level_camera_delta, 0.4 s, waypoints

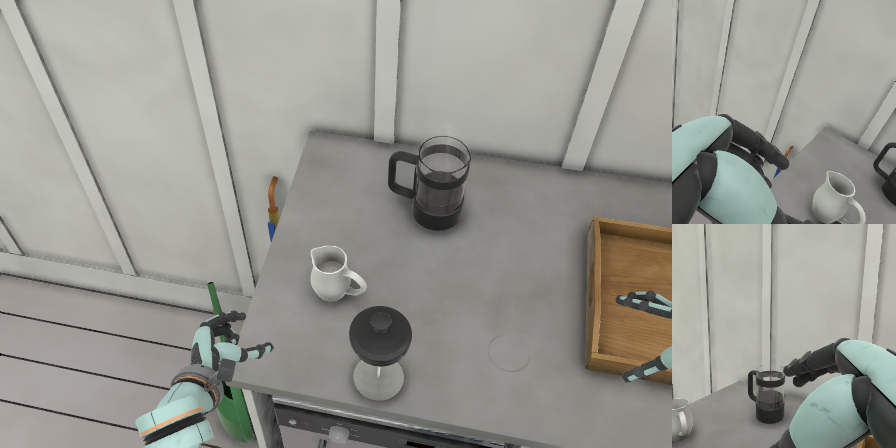R 358 850 459, -76 60 27, 6 -34 94, 81, tips 13 -10 103, 18 89 104, 3 90 105. L -143 891 498, 70 48 52, 63 -7 -78, 36, tips 13 -6 105, 13 -72 106, 5 -37 62. Camera 1160, -2 79 61, 100 3 0

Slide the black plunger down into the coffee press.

R514506590496518491500t500500500i500500500 L549529528510531486474t501476496i502524495m500501498
